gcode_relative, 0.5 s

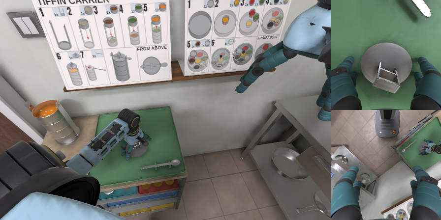R 411 -27 1306, 0 0 -100, 0 100 0, 112, tips 19 -66 131, 19 66 131, -19 66 131, -19 -66 131. L 379 370 799, 0 0 -100, -99 17 0, 112, tips 19 73 127, 19 -73 127, -19 -73 127, -19 73 127. Base. Head 31 47. Camera 121 43 1487, 58 36 -73, 52 -85 0

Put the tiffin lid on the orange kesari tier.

T2 G91 G1 X0.0 Y0.0 Z0.0 A0.0 B0.0 C0.0 S101.5
T2 M100 (thumb) 0.0 -14.5 4.4
T2 M100 (index) 0.0 15.3 4.2
T2 M100 (middle) 0.0 13.7 4.5
T2 M100 (ring) 0.0 -13.9 3.9
